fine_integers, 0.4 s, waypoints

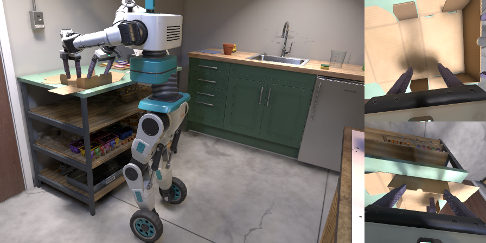R 410 10 929, 48 -6 -88, 13 99 0, 128. L 574 33 890, -1 -7 -100, -99 13 1, 86. Base. Camera -658 1364 1307, 33 -87 -37, -93 -37 5
41045,1042,92945,1748,26335,-428,12780,57404,3350,89042,20288,-23204,686,8565,0,0,0

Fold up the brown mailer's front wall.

41124,980,92267,1745,26463,-406,12795,60703,8016,89108,19995,-22881,1414,8565,-2,-2,2
